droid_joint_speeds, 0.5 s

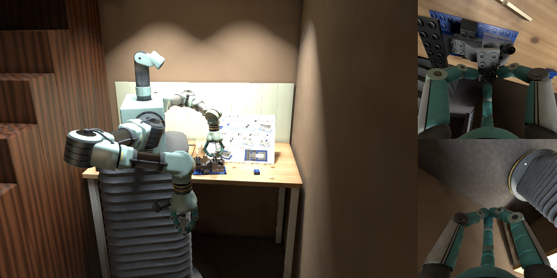R joints 68 124 -82 134 -115 87 84, 149 -518 170, 1 -1 -100, 14 99 0, 0, tips 0 -6 146, 7 6 146, -6 6 147. L joints 79 61 -94 128 -126 87 79, 375 235 98, 2 -17 -98, 81 58 -9, 30, tips 0 26 133, 21 -13 133, -16 -9 131. Torso joints 410. Base. Camera 107 -1402 810, 13 93 -34, 99 -14 -1

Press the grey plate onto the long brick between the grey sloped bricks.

[0.00, 0.00, 0.00, 0.00, 0.00, 0.00, 0.00, 1.00, 0.000, 0.000, 0.000, 0.000, 0.000, 0.000, 0.000, 0.000, 0.000, 0.03, -0.02, -0.03, -0.02, 0.05, 0.01, -0.28, 0.89, 0.000, 0.000, 0.000, 0.000, 0.000, 0.000, 0.000, 0.000, 0.000, 0.000, 0.000, 0.000, 0.000]
